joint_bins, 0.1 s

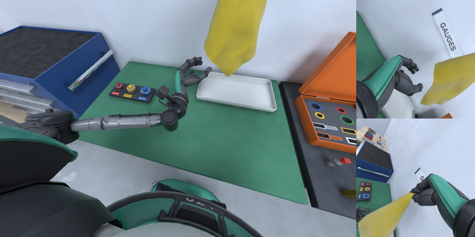R joints 117 23 -51 63 100 -77 -11, 561 -19 568, 22 38 -90, 45 78 44, 0, tips 15 47 123, 25 53 127, 5 37 120, -10 43 56, -22 42 51. L joints 47 47 -74 126 127 66 14, 514 50 224, 68 -69 25, -71 -70 0, 38, tips 15 -20 124, 23 -73 125, 6 -73 125, -10 -40 66, -22 -39 60. Torso joints 228. Base. Head 16 49. Camera 135 21 466, 52 18 -83, 27 -96 -4

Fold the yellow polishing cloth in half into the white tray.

128 128 128 128 128 128 128 0 128 128 128 128 128 128 128 128 128 128 128 128 128 128 128 128 128 128 128 128 128 128 101 128 128 128 128 128 128 128 128 128 128 128 128 128 128 128 128 128 128 128 128 128
